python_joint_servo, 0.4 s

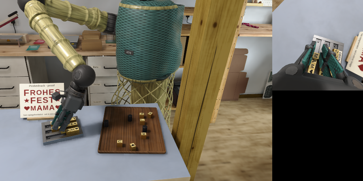R joints 110 15 58 101 -102 -76 -55, 781 13 912, 39 -30 -87, -62 -79 -1, 21. Torso joints 630. Base. Camera 1269 607 1460, -79 -40 -47, -48 88 4
arm.servo_j([1.922, 0.256, 1.011, 1.762, -1.774, -1.330, -0.956])
arm.gripper.move(0.021)
torso.move(0.630)
base.move(0.000, 0.000, 0.000)

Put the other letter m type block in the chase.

arm.servo_j([1.894, 0.252, 1.008, 1.761, -1.801, -1.327, -0.937])
arm.gripper.move(0.000)
